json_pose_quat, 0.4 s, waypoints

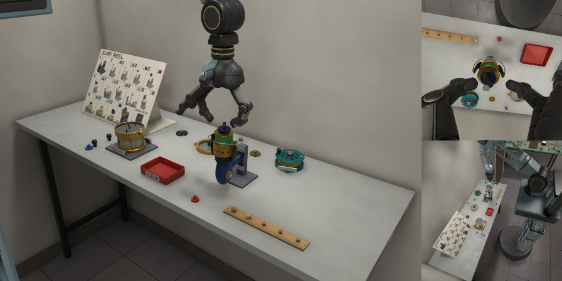R 531 -264 222, 0 0 -100, -9 100 0, 57, tips 0 -40 164, 30 124 157, 0 39 168, -30 125 157. Base. Camera -221 -830 619, 70 56 -44, 63 -78 0
{"arm": {"position": [0.531, -0.264, 0.222], "rotation": [0.002, 0.045, -0.999, 0.002], "gripper": 0.057, "thumb": [0.000, -0.040, 0.164], "index": [0.030, 0.124, 0.157], "middle": [0.000, 0.039, 0.168], "ring": [-0.030, 0.125, 0.157]}, "base": [0.000, 0.000, 0.000]}

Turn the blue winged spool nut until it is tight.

{"arm": {"position": [0.533, -0.254, 0.239], "rotation": [0.003, 0.045, -0.999, 0.001], "gripper": 0.078, "thumb": [0.000, -0.052, 0.176], "middle": [0.000, 0.050, 0.179], "ring": [-0.030, 0.124, 0.158]}}
